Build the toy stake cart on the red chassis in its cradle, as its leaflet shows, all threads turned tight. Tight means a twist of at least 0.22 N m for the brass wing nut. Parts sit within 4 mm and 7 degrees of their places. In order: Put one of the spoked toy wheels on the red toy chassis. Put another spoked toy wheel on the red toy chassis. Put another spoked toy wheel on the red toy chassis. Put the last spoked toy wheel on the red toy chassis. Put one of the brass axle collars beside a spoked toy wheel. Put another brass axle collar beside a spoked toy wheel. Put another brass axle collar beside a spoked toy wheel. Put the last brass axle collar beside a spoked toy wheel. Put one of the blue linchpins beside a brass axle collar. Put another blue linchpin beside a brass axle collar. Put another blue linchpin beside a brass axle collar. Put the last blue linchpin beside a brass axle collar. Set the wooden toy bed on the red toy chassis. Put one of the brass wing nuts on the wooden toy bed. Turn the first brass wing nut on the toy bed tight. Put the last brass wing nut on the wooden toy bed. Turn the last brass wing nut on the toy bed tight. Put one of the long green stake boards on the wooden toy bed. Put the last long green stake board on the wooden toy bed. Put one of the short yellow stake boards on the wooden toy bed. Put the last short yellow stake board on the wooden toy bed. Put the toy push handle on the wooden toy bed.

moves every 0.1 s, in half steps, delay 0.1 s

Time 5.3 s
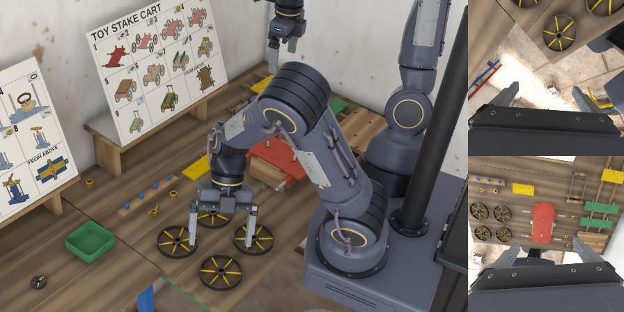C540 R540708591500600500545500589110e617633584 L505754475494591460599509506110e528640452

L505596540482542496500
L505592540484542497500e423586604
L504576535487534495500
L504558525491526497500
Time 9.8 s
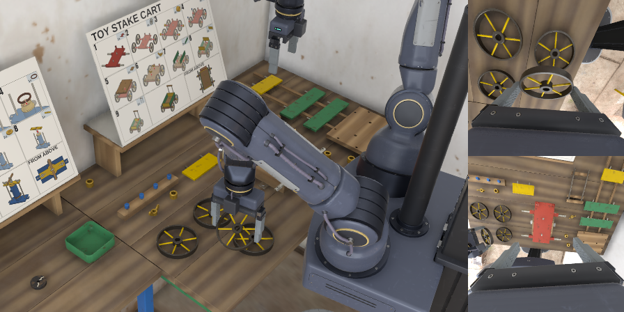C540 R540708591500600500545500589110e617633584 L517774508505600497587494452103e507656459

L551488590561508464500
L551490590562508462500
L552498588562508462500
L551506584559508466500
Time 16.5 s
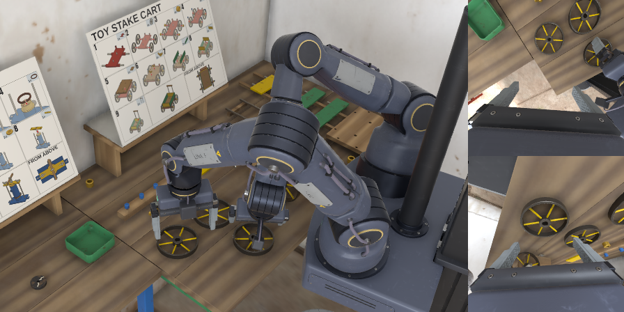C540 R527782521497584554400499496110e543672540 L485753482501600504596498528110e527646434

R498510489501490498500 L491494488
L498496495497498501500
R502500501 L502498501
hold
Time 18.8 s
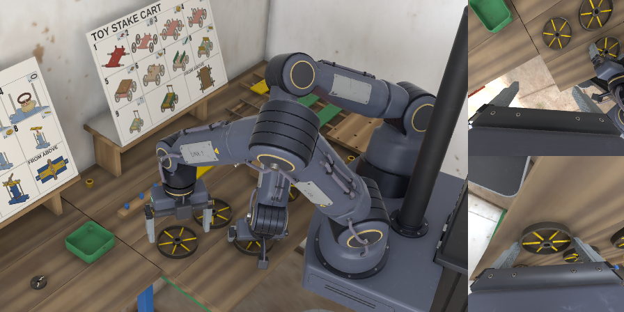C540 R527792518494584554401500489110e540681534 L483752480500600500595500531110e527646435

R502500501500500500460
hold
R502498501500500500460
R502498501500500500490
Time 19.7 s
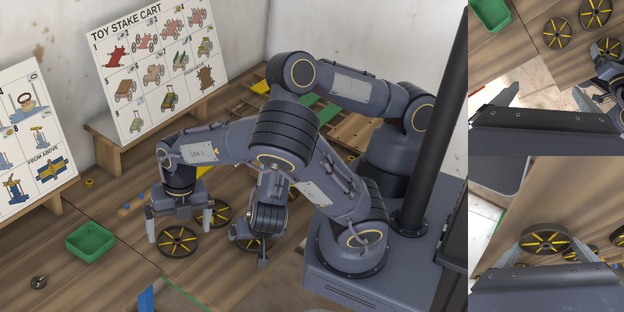C540 R527790518494584554401500489103e540680535 L483752480500600500595500531110e527646435

R474422555508504507500
R467418569510504508500e519448553 L503500503498502499500
R463422576509506510500 L502510513493510502500
R462420578509506510500 L500524525486522504500
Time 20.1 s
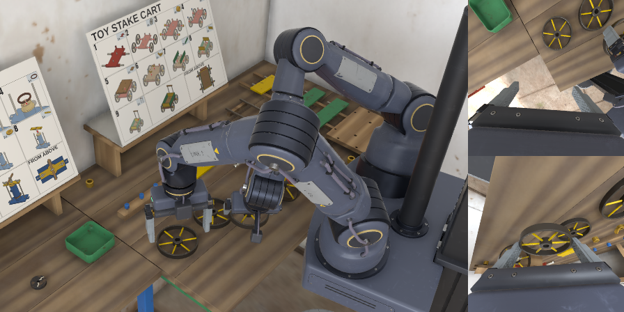C540 R522775528491581558400496491103e544669543 L483752480500600500595500531110e526646435

R465418581511506510500 L499540538480534503500e437534535
R470418580509508510500 L498552548473544505500e422546553
R476418581509508510500 L495560556468552506500
R482418581507508509500 L494560559468554508500
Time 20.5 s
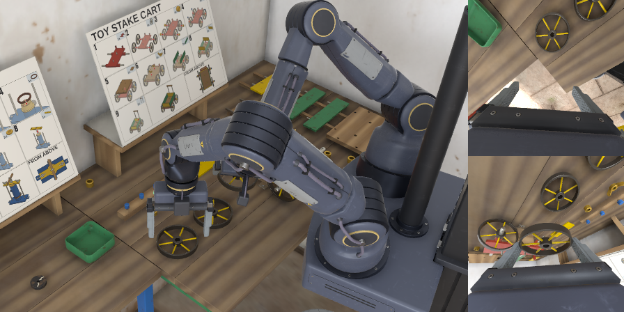C540 R514758545489576564401489495103e551658554 L482760487496599486600505508110e515652442

R490416581505510510500 L495560562468554508500
R499418582503512510500 L496558560468552508500
R506420580502512507500 L494556559468552506500
R509420582500512506500 L493554557470550506500
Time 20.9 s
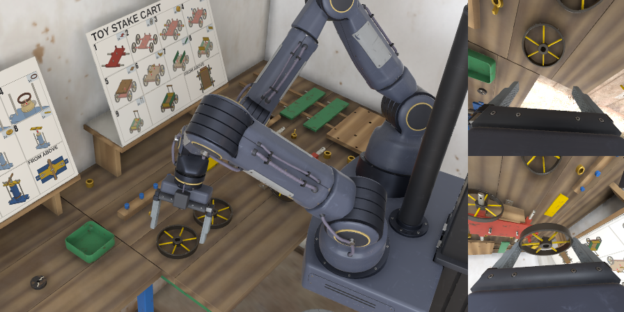C540 R511742562489573567401483502103e562648565 L481773500483593467595507469110e501664463

R518420583497512508500 L494544547476540507500
R524424583497512509500 L497532533483528505500
R532428583495514509500 L499520521489518502500
R538432585493514508500 L500512513493512502500
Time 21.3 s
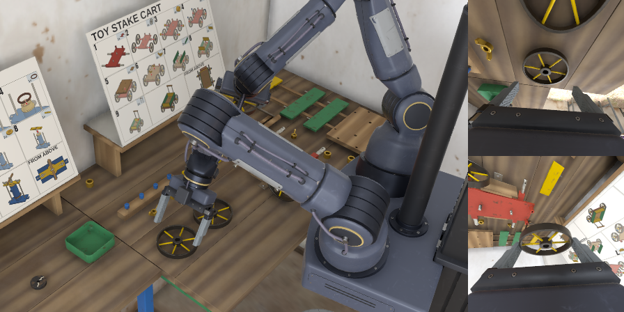C540 R514726579490574566403478511103e577640575 L479783510469585458581501442110e497674481

R545440584490514509500
R551446584487514508500
R560454583484514509500 L500498500
R565462580482514509500
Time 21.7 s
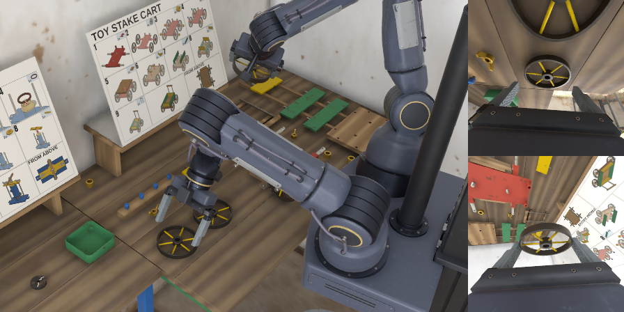C540 R523713597492578561406473522103e596635582 L479784511466584457578500437110e497676485

R573474576480514510500
R575484575475514510500
R581496571473512512500
R585510566470512513500
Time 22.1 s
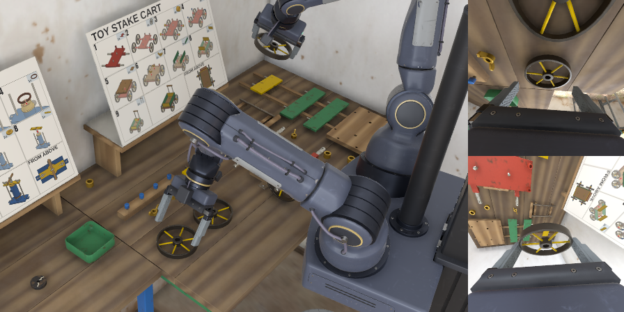C540 R537708614492587549411471536103e617633583 L479784512466584457578500437110e497676485

R586526558468510514500
R587540549464508513500
R582554537461506514500
R577564527459506515500
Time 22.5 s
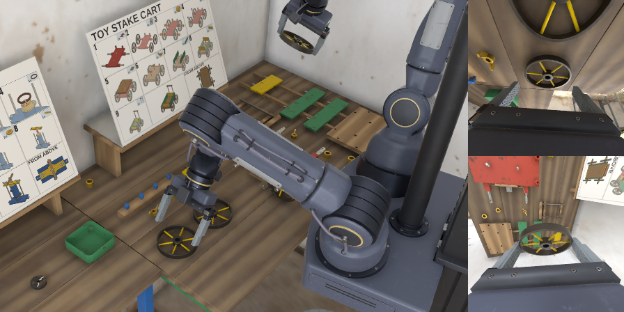C540 R555713627486595528417474549103e631633578 L479784512466584457578500437110e497676485

R569574514458504517500
R564586499455502518500
R555594483457500521500
R547594470457498521500
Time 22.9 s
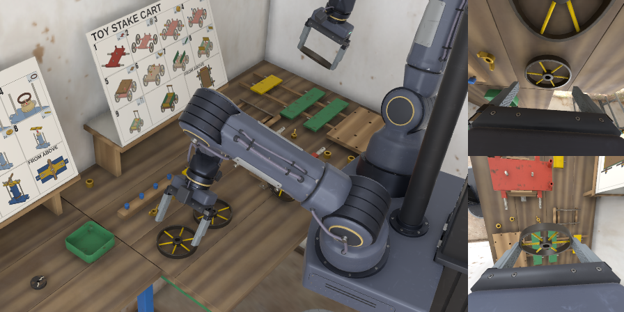C540 R570729630475597498421481559103e629633580 L479784512466584457578500437110e497676485

R537594454457498521500
R527590442457498521500
R519588433457496521500
R516584429457496521500
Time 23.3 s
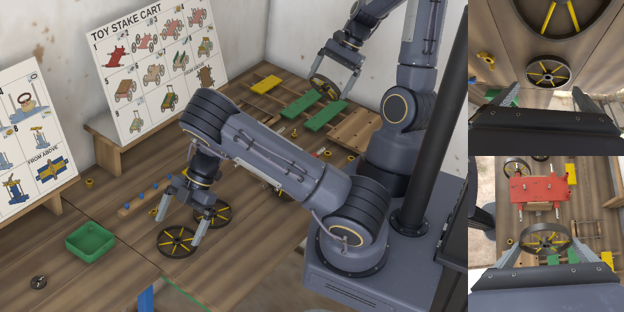C540 R578749622461587469423488563103e618638594 L479784512466584458578500437110e497676485

R513578426459496520500
R511574426462498518500
R508562435467498516500e509586582
R505546449475498512500e529574563
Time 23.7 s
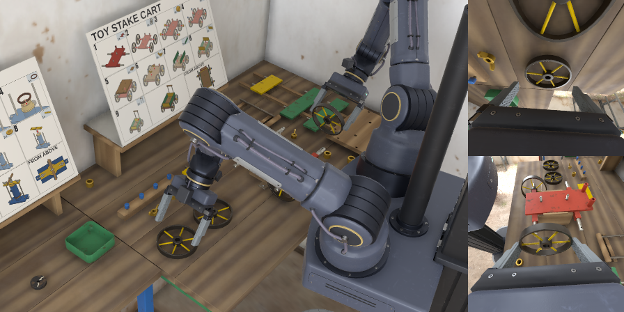C540 R580767607451567444423496563103e612654614 L479784512466584457578500437110e497676485

R506528466484498509500e529552538 Le496506494
R504516476492498506500e520534522
R502504488 L501500496
R500500494498500499500
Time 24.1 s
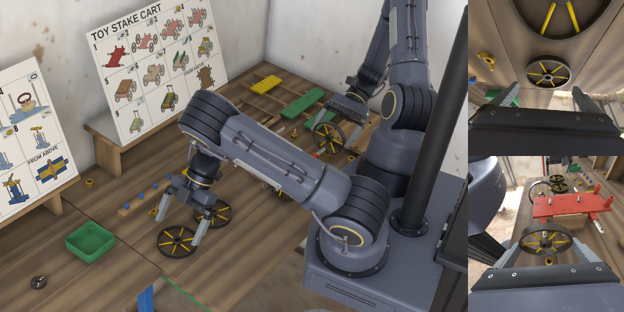C540 R581775600447555435422499563103e618665624 L479784512466584457578500437110e496677484

hold
hold
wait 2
R501496498499500502500
L499500496
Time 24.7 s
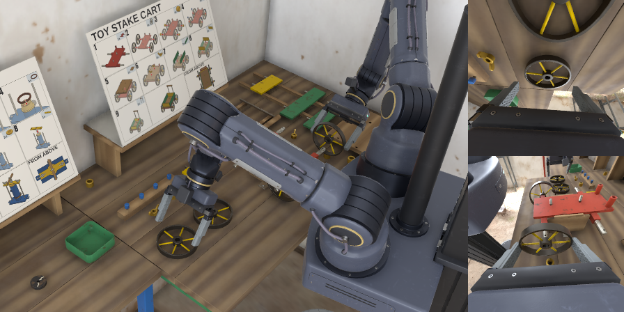C540 R581775599448554435422500563103e618666624 L479784512466584457578500437110e496677484

R501498498 L498500495
hold
hold
hold
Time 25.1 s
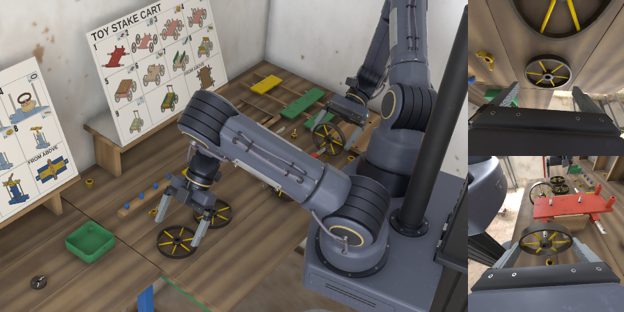C540 R581775599447554434422500563103e618666624 L479784511466584457578500437110e496677484

R501506496
R500516494e509516510
R497524490e519522513
R496524488e523526514
R493516485e518518510
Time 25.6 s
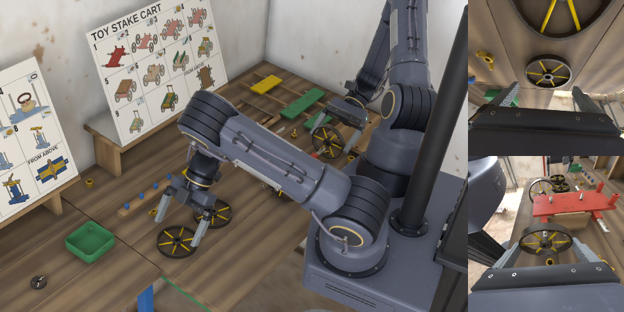C540 R581778598447554434422500563103e620669626 L479784511466584457578500437110e496677484

R489506483e513508505
R488500481503500499500e515500499
R483498475e519504500 L501498496
R479498469e518508502
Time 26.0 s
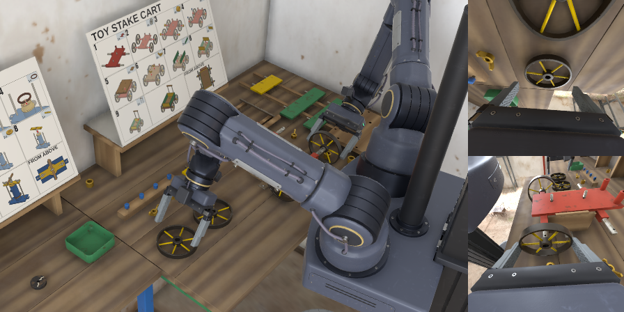C540 R579780595447554435422500563103e623672627 L479784511466584457578500437110e496677484

R478498467e516510503
R480498472e512510502 L501500498
R485498478e512510502
R491498484e510508501
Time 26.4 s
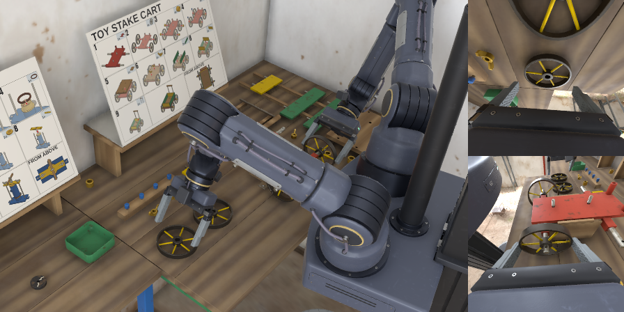C540 R574780589448555435422500562103e627673628 L479784511466584457578500437110e496677484

R495498490e508508503
R496498494e510508501
Re510506501
hold
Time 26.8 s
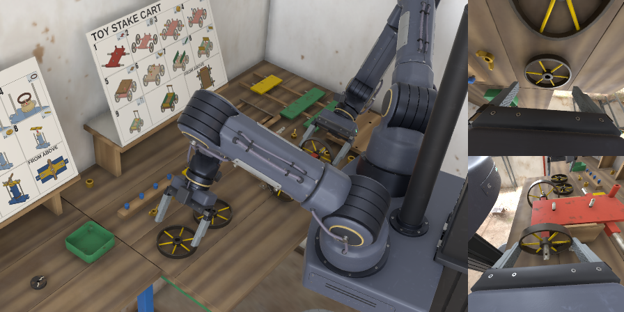C540 R572780587448555435422500562103e629674628 L479784511466584457578500437110e496677484

R501498498
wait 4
R499498496
hold
R499498496
hold
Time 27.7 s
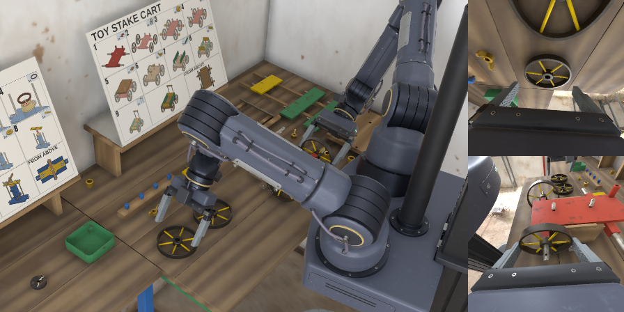C540 R572780587447555435422500563103e630675628 L479784511466584457578500437110e496677484

hold
R499500496500500500510
hold
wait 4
R506494502 L501502498
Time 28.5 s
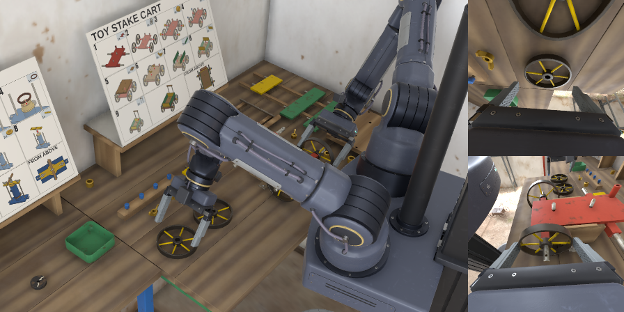C540 R572780587448555435422500563110e630675628 L479784511466584457578500437110e496677484

R513486511e520492490 L501510496
R519480519e526486486 L501520496
R521478524 L502526494
R516480520 L501528496
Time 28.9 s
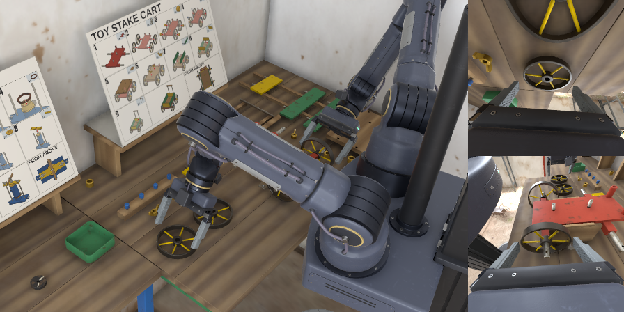C540 R574778589448555435422500563110e633673626 L479787511466584457578500437110e496678484

R511486510 L501524496
R507492505 L501516496
L501510496
L501504498500500500460
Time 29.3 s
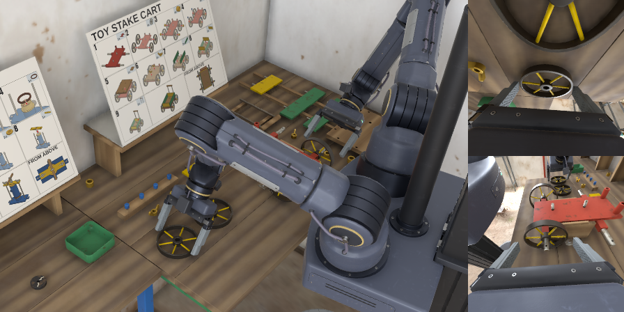C540 R577775593448555435422500563110e634670624 L479792510466584457578500437110e495682486

L501502498500500500460
L501500498500500500460
L501498498500500500460
L501498498500500500490
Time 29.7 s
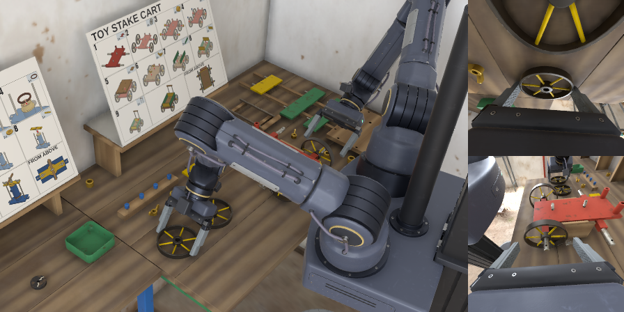C540 R577775593448555435422500563110e634670624 L479792510466584457578500438103e495682486

L501498498500500500490
L501492498500500500490
L503480499
L506462506508500496500
L515444522517500487500
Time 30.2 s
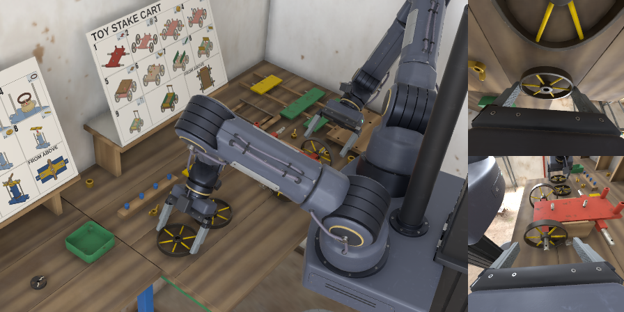C540 R577775593448555435422500563110e634670624 L479790511466584457578500437103e495681486

L525434543530500475500
L536438561544500465500e502468416
L544448575553500457500
L547462582556500454500
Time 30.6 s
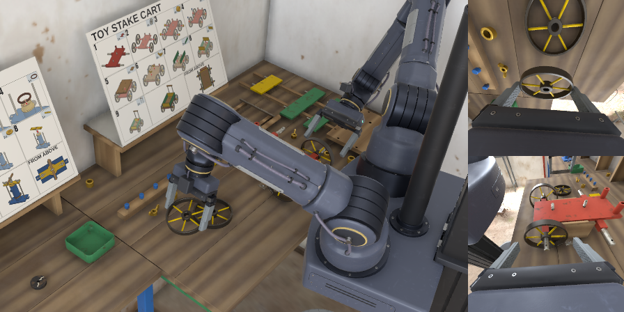C540 R577775593448555435422500563110e634670624 L485777521484597480578500437103e497672474

L548476587556500456500
L549484589556500456500
L550486587556500456500e468584446
L550488587556500454500
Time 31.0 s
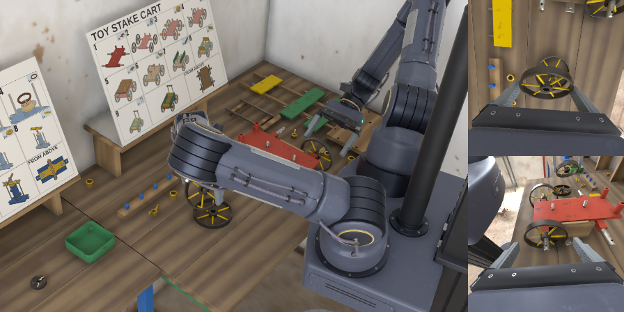C540 R577775593448555435422500563110e634670624 L495773539516597519578500437103e493678460

L551494586556500456500
L552504588556498456500
L546510580550498460500
L537512564541498468500
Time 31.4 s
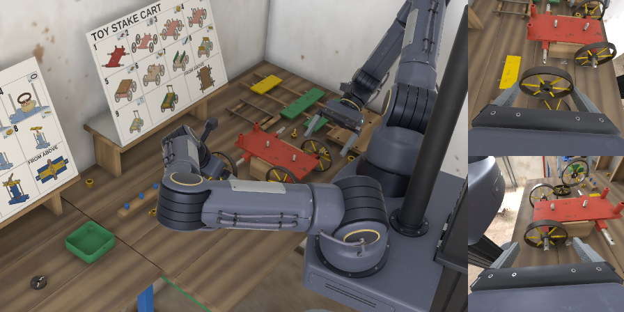C540 R577775593448555435422500563110e634670624 L505772557543574552578499437103e487701453

L527508543529498476500
L518506527520500486500
L510502514511500493500
hold
